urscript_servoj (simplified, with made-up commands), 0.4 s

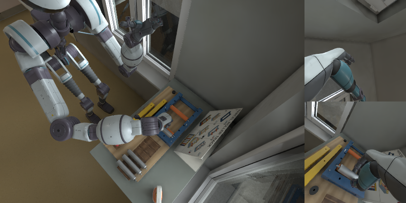R joints 91 22 -54 74 80 -76 -46, 848 -2 921, 8 -2 -100, 11 99 -1, 21, tips 21 37 153, 30 79 154, 6 79 154. L joints 54 5 -5 139 11 -24 114, 585 126 1450, 18 -66 73, -78 -55 -30, 119, tips 21 14 152, 30 -130 154, 6 -130 154. Torso joints 434. Base. Camera 1029 -362 1937, -29 39 -87, 78 62 2
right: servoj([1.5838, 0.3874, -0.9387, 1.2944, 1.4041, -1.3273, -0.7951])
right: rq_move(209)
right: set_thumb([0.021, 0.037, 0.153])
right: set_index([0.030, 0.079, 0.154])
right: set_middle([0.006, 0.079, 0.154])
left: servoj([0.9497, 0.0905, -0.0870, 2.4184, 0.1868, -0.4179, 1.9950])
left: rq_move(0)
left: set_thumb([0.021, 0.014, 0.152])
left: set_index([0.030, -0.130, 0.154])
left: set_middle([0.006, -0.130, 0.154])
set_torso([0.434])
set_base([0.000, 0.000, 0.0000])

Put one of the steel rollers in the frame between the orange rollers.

right: servoj([1.5992, 0.2655, -0.9733, 1.2198, 1.3478, -1.2740, -0.7460])
right: rq_move(241)
right: set_thumb([0.023, 0.056, 0.148])
right: set_index([0.029, 0.066, 0.150])
right: set_middle([0.006, 0.073, 0.152])
left: servoj([0.9496, 0.0917, -0.0881, 2.4187, 0.1870, -0.4185, 1.9946])
left: set_thumb([0.021, 0.013, 0.152])
set_base([0.000, 0.000, 0.0001])
